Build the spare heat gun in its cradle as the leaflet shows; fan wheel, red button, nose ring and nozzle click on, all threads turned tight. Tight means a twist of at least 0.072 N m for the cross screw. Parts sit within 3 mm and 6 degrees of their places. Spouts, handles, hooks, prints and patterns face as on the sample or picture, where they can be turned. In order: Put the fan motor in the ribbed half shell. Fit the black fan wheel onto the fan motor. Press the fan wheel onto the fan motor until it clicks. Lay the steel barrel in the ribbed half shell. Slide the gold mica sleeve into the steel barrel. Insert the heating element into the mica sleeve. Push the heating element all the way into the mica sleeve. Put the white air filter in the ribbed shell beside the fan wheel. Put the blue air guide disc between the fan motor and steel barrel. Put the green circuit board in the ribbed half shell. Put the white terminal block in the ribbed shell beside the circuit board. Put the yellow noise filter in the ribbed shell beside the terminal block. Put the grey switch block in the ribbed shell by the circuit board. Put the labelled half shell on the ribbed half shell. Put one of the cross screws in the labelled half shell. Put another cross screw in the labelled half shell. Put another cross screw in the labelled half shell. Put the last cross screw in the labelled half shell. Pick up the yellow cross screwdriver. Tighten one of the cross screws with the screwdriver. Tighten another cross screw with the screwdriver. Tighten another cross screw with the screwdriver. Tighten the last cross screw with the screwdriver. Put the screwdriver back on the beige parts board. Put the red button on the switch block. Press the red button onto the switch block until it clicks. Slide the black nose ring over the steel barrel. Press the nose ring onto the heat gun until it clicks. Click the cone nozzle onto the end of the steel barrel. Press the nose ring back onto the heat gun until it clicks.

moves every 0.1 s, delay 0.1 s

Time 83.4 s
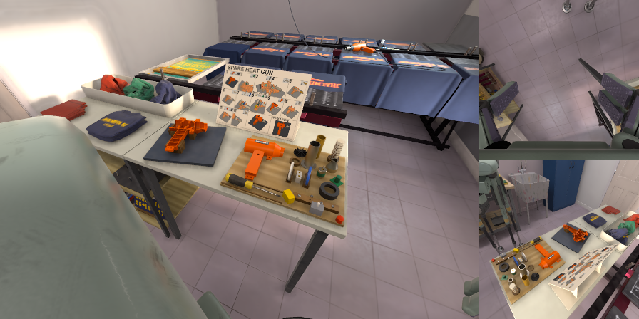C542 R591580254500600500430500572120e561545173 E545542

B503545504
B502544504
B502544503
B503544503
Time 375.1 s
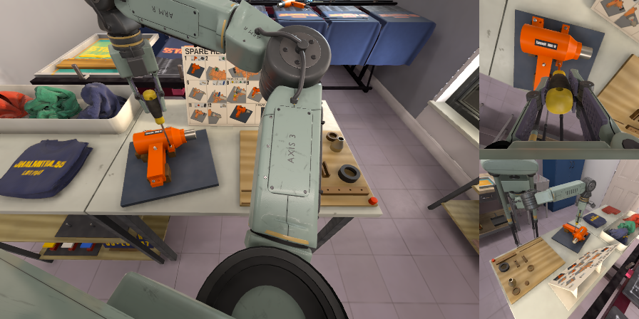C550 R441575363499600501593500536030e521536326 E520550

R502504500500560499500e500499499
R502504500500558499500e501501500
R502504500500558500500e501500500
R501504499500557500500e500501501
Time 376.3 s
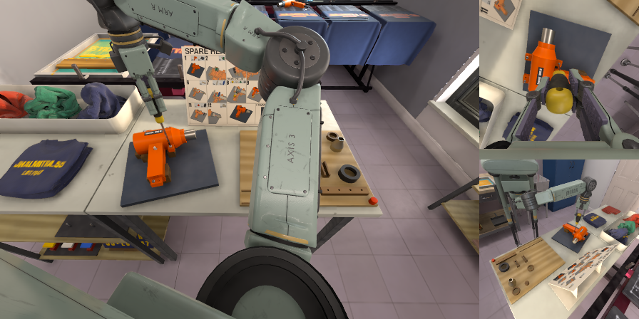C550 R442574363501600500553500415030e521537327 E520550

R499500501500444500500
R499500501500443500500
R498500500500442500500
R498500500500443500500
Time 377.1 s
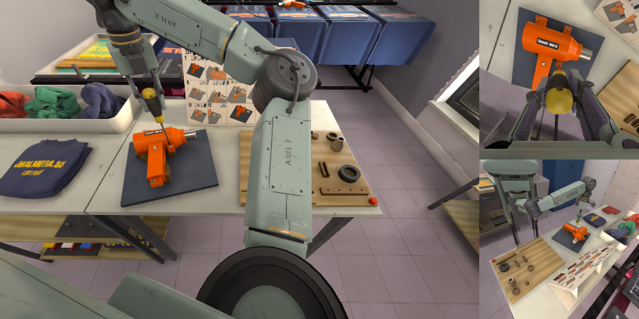C550 R441574363499600502579500561030e520545331 E520550

R500499499500441500500e501501500
R500501498500442500500e501499499
R500500498500442500500
R500500498500442500500e499498500
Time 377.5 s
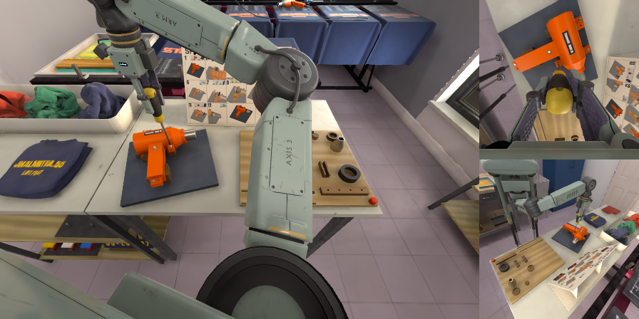C550 R440574362498600500504500600030e521545330 E520550

R500500498500443500500
R501499498500442500500e500500500
R502500499500443500500e500497499
R502500500500442500500
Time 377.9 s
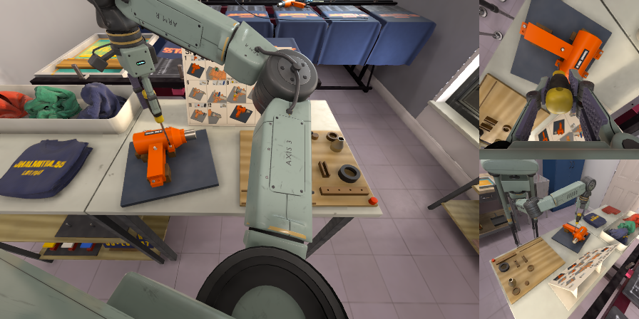C550 R441574361498600499435499576030e520546331 E520550

R502500500500442500500e500498499
R502500500500445500500e501496498
R502499500500455500500
R501501500500467500500
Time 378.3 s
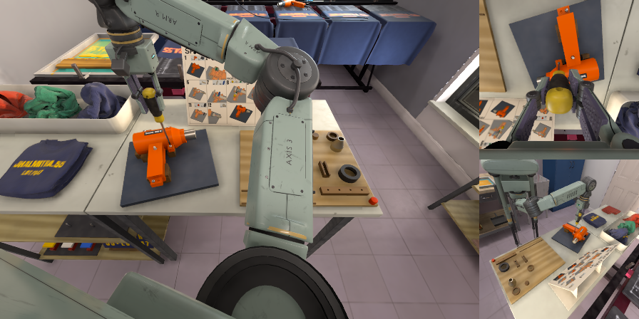C550 R442574361499600498401499489030e521544330 E520550

R500503500500482500500
R500504500
R500504500
R500505501
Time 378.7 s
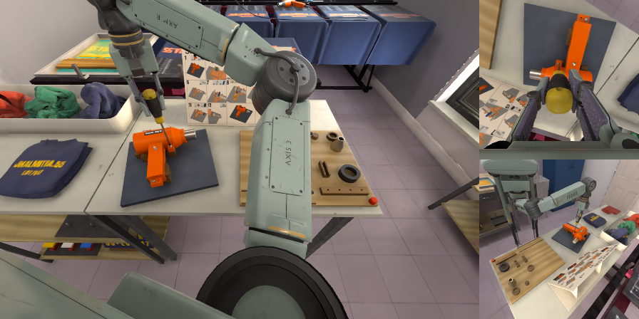C550 R442575361500600498409499459030e520546331 E520550

hold
hold
R499504500500512500500
R499504500500526500500
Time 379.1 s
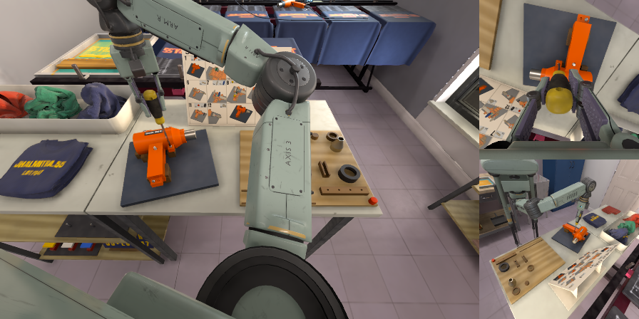C550 R442575361500600497408499461030e520547331 E520550

R498504500500541500500
R498504501500552500500
R498504501500559500500
R498504501500559500500
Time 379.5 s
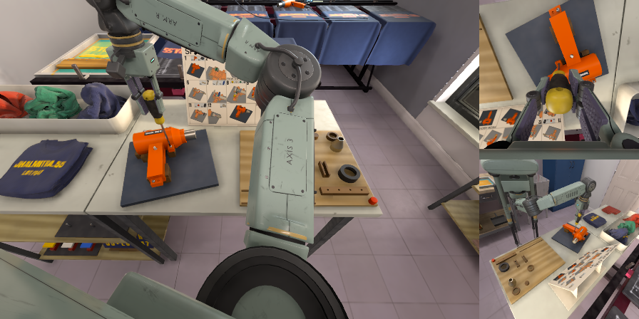C550 R441575361499600498403499525030e521543330 E520550

R499504502500558500500
R499504502500560500500
R499504502500560499500e502493496
R499504502501560499500e501496498
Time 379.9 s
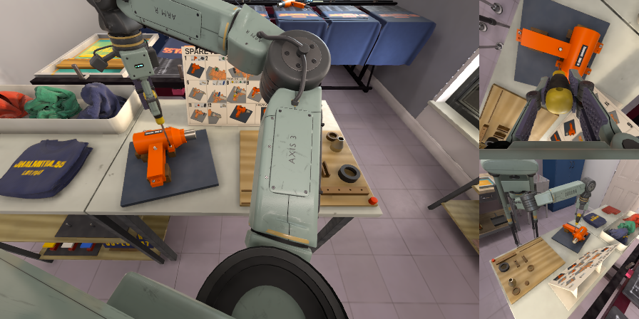C550 R440575362497600499458500591030e522538327 E520550

R500504503500559500500e501502501
R501505503500559500500e501501500
R501505503500560500500e500499499
R501505502500559499500e500500500
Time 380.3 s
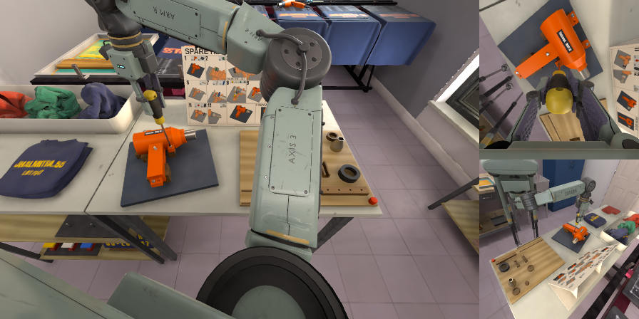C550 R440575362498600501543500590030e522537327 E520550

R501505502500559499500e500498499
R502505502500559499500e500502501
R502505501500560500500e501501500
R502505501500559500500e501503501
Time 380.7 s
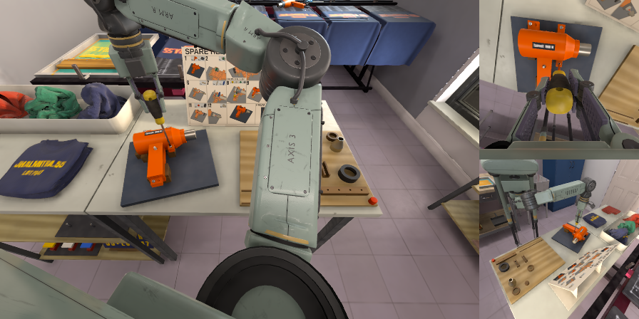C550 R441575363500600502597500525030e521536327 E520550

R502505500500559499500e500500500
R502505500500559499500e500500500
R502505500500560500500e501500500
R502505500500558500500e501498499
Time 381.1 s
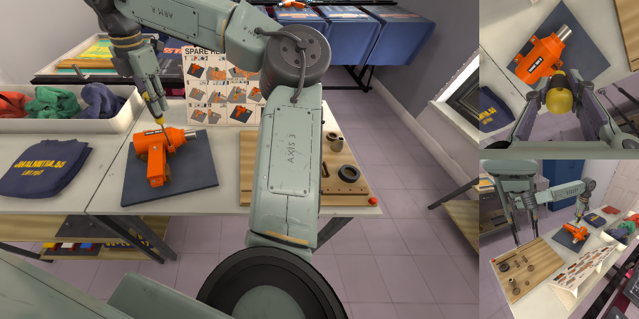C550 R442575363501600501581500441030e521536326 E520550

R501505500500547499500e500504502
R500504500500534499500e500505502
R500501500500515500500e500502501
R501498500500499500500
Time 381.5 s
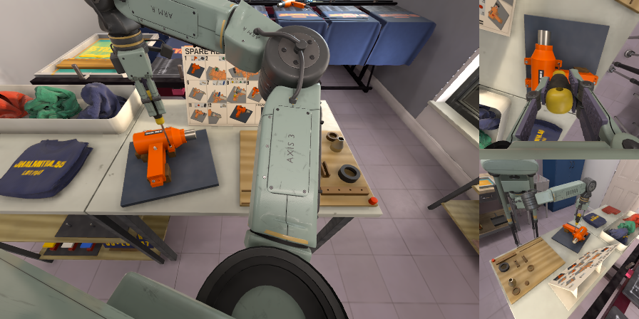C550 R442575362502600500533499406030e521536326 E520550

R500497501500485500500
R500496501500473500500
R499498501500460500500
R499499501500450500500
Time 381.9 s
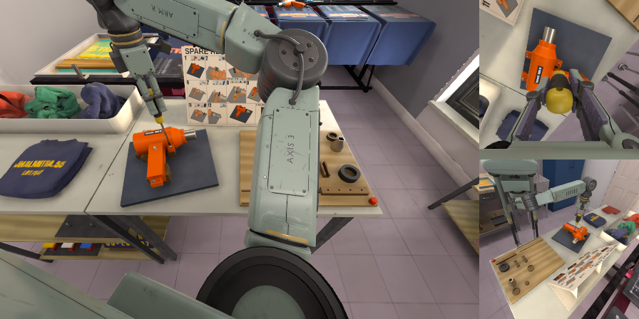C550 R442574363502600500560499420030e521537327 E520550

R498500501500444500500e500507503
R498500501500442500500
R498500500500443500500
R498500500500442500500
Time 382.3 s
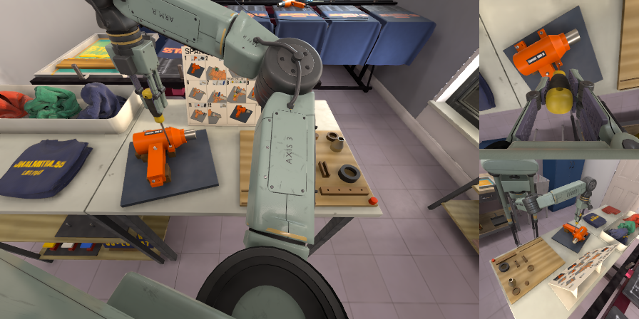C550 R441574363501600501598499479030e520541329 E520550

R498500499500442501500
R499500499500442500500e501506502
R499500499500443500500e501501500
R499500498500443500500
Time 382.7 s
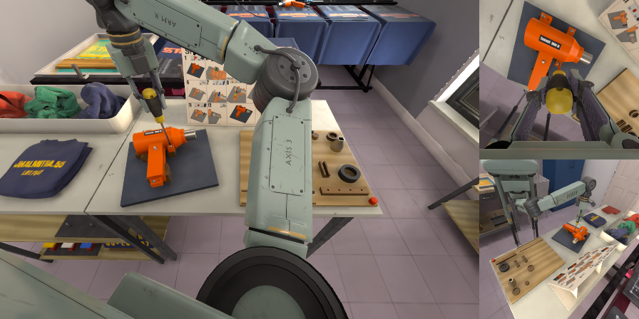C550 R441574363499600502571500570030e520545330 E520550

R499500498500443500500e501500500
R499500498500442500500e501498499
R500499498500443500500
R501500498500443500500e500500500
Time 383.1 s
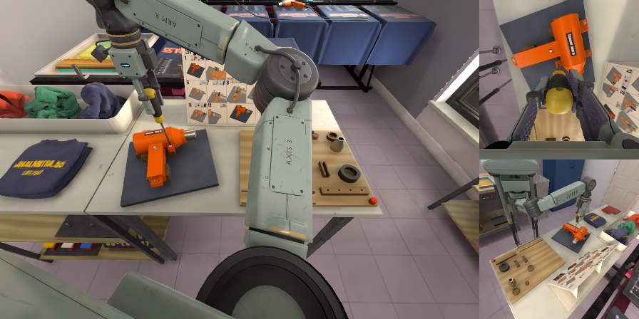C550 R440574362498600501493499600030e521545330 E520550

R501500499500443500500
R501499498500443500500e500500500
R501500499499442500500e499496499
R502500499500442500500
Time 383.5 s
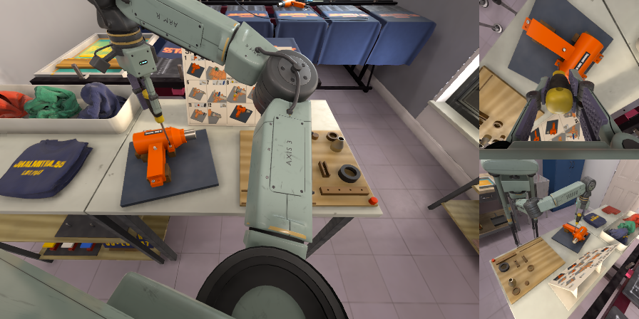C550 R441574361498600499427499568030e521546331 E520550

R502500500500442500500e500496498
R502500500500445500500
R501499500500454500500
R501501500500466500500
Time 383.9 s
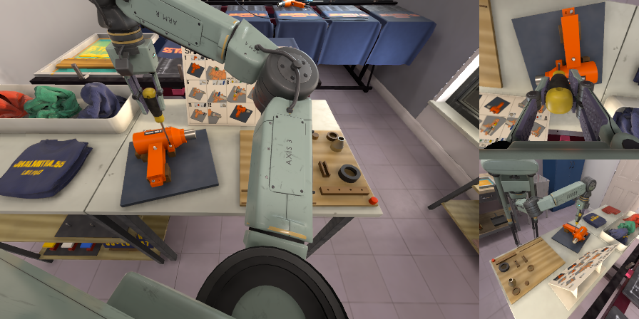C550 R442574361499600498402499481030e520545330 E520550

R501503501500482500500e501499500
R500504500e503493497
R500504500e503493497
R500505500e504495497
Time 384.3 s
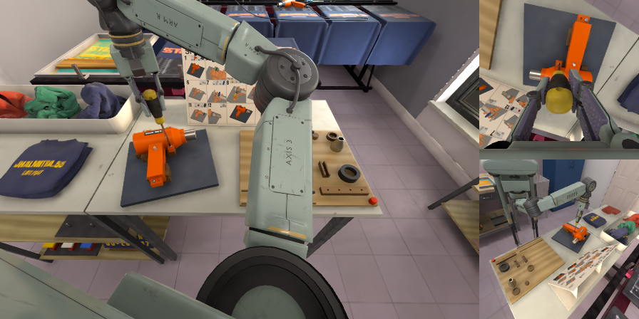C550 R442575361500600497409499459030e521545330 E520550

R500505501
hold
hold
R499505501501512500500
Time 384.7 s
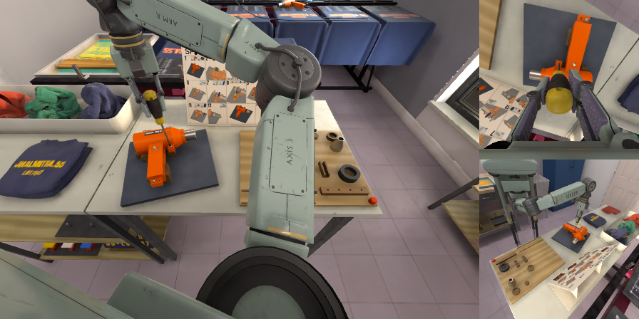C550 R442575361500600497409499459030e521543330 E520550

R499505501501527500500
R499505501500541500500
R499505501500552500500
R498505501500559500500
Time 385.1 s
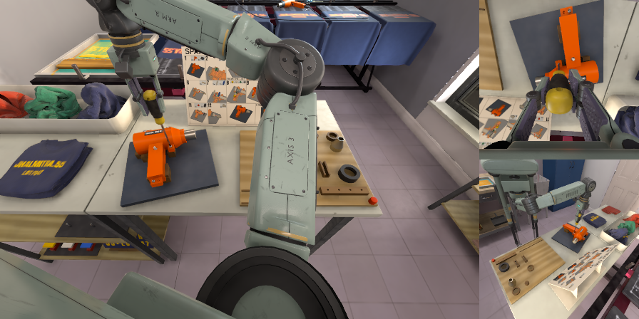C550 R441575361499600498400499504030e521541329 E520550

R498505501500559499500
R498505502500559500500e502495497
R499505502500560500500e502497498
R499505503500559500500e502503501
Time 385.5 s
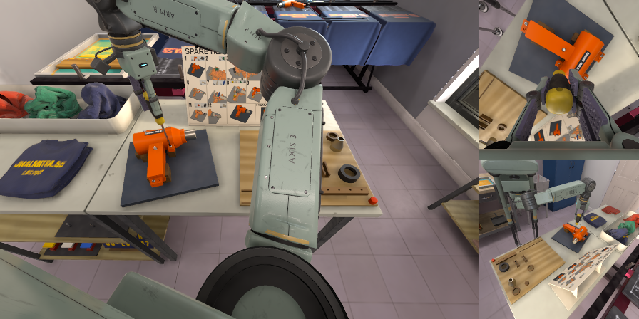C550 R441575362498600499439500579030e522537327 E520550

R499505503501560500500e502502501
R500505503501559500500e501504502
R500505503501559500500e502501500
R501505503500560500500e501503501
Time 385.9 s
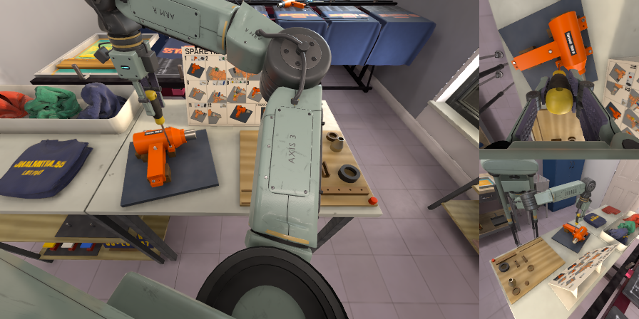C550 R440575362498600500522500598030e522537327 E520550

R501505503501559500500e501499500
R501505502501560500500e501502501
R502505502501560500500e501500500
R502505502500559500500e500500500
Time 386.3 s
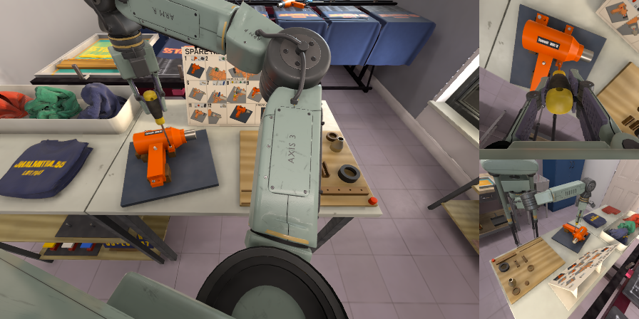C550 R441576363499600502589500546030e522537327 E520550

R502505502500560500500e500500500
R502505501501560499500e500498499
R502505500501558499500e500502501
R502505500501559499500e501500500
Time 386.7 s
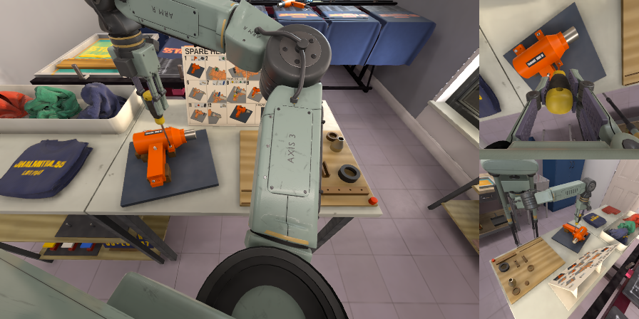C550 R442576363501600501592500460030e521536326 E520550

R502505500500557499500e501503501
R501505500500547500500e501504502
R501505500500535499500
R500502500500515499500
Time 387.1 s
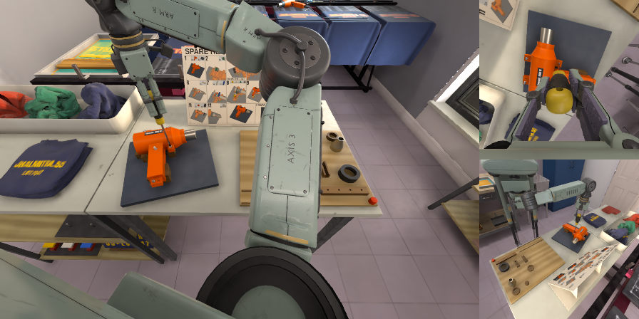C550 R442576363501600500540499408030e521536327 E520550

R500499501501499499500
R500497501501485500500
R501496501500474500500
R499498501501460500500
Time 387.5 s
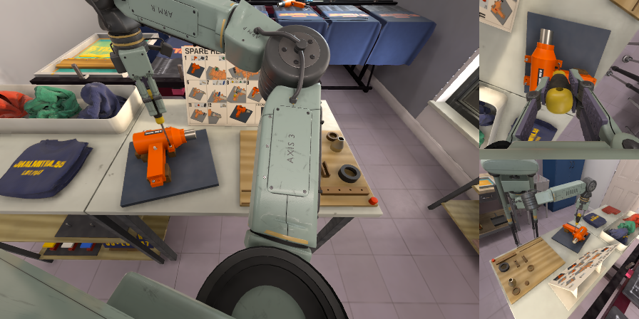C550 R442575363502600500543499410030e521536326 E520550

R498499501500448500500
R498500501500443500500
R499500501500442500500
R499500500500442500500
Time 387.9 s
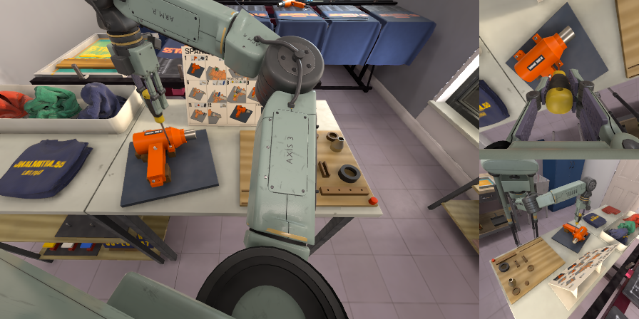C550 R442575363501600502595500470030e521540328 E520550

R498500500500443500500
R498500500500442500500
R498500499500442500500
R498500498500443500500e501498499
